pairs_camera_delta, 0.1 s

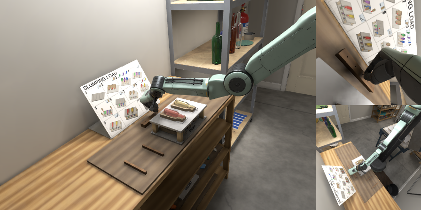R -17 25 1231, 37 55 75, -79 -24 56, 0, tips 20 47 149, 23 60 150, 8 52 88, -13 49 78. Base. Camera 697, -10 -86 -50

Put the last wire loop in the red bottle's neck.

position x=+0 y=+0 z=+0 thumb thumb_x=+1 thumb_y=+8 thumb_z=-2 index index_x=+1 index_y=-3 index_z=-1 middle middle_x=+0 middle_y=+0 middle_z=-4 ring ring_x=+0 ring_y=+0 ring_z=-3 | base forward=+0 left=+0 turn_left=+0.0
